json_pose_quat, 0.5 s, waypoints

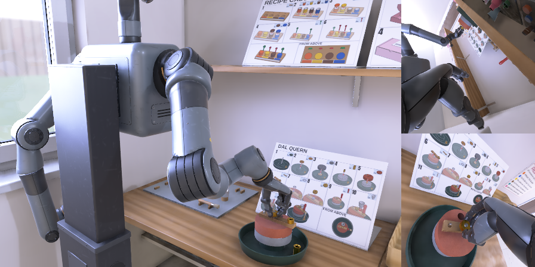R 337 -333 127, 0 0 -100, 89 -46 0, 14, tips 15 32 123, 25 67 125, 6 58 122, -14 43 56. L 90 265 114, 88 34 32, -28 93 -22, 96, tips 17 13 122, 29 -106 123, 6 -107 125, -18 -107 121. Base. Camera -547 -792 614, 73 64 -23, 66 -75 0
{"right": {"position": [0.337, -0.333, 0.127], "rotation": [0.000, 0.855, 0.519, -0.001], "gripper": 0.014, "thumb": [0.015, 0.032, 0.123], "index": [0.025, 0.067, 0.125], "middle": [0.006, 0.058, 0.122], "ring": [-0.014, 0.043, 0.056]}, "left": {"position": [0.090, 0.265, 0.114], "rotation": [0.811, -0.172, 0.556, 0.054], "gripper": 0.096, "thumb": [0.017, 0.013, 0.122], "index": [0.029, -0.106, 0.123], "middle": [0.006, -0.107, 0.125], "ring": [-0.018, -0.107, 0.121]}, "base": [0.000, 0.000, 0.000]}

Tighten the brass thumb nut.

{"right": {"position": [0.338, -0.333, 0.127], "rotation": [0.000, 0.856, 0.518, -0.001], "gripper": 0.025, "thumb": [0.015, 0.025, 0.123], "index": [0.025, 0.073, 0.125], "middle": [0.006, 0.064, 0.123], "ring": [-0.013, 0.043, 0.057]}, "left": {"position": [0.091, 0.265, 0.114], "index": [0.029, -0.106, 0.124]}}
